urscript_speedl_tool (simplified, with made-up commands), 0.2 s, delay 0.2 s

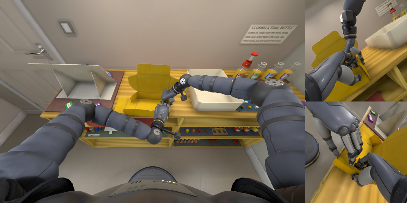R 103 580 431, 14 99 -1, -99 14 9, 9, tips 15 33 123, 22 56 125, 4 57 125, -12 56 121, -28 54 109. L 84 558 358, 22 80 56, -19 60 -78, 34, tips 16 -28 123, 22 -84 125, 4 -70 125, -12 -69 121, -28 -71 109. Base. Head 0 52. Camera 1460, 0 78 62, 100 0 0

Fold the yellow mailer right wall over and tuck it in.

right: speedl(in_tool([0.000, 0.000, 0.000, 0.00, 0.00, 0.00]), a=5)
right: rq_move(255)
right: set_thumb([0.000, -0.005, 0.002])
right: set_index([-0.001, 0.005, 0.005])
right: set_middle([0.000, 0.000, 0.000])
right: set_ring([0.000, 0.000, 0.000])
right: set_little([0.000, 0.000, 0.000])
left: speedl(in_tool([-0.005, 0.017, 0.015, 0.00, 0.00, 0.00]), a=5)
left: rq_move(200)
left: set_thumb([0.000, 0.000, 0.000])
left: set_index([0.000, 0.000, 0.000])
left: set_middle([0.000, 0.000, 0.000])
left: set_ring([0.000, 0.000, 0.000])
left: set_little([0.000, 0.000, 0.000])
set_base([0.000, 0.000, 0.00])
set_head([0.00, 0.00])
